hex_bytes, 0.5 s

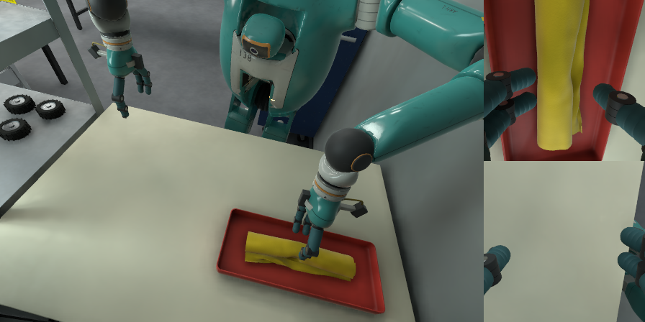R -246 412 526, 0 100 0, 19 0 98, 92, tips 0 -55 146, 12 54 147, -12 54 147. L 187 478 182, -5 96 -27, -19 -27 -94, 47, tips 0 33 145, 12 -32 146, -12 -31 147. Base. Camera 552, 9 77 63, 99 -11 0

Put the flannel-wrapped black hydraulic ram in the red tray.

7FE7FB8028008008004408008008008008008008008008008197FF82980680980A9F5800800800800800800800800800800800800
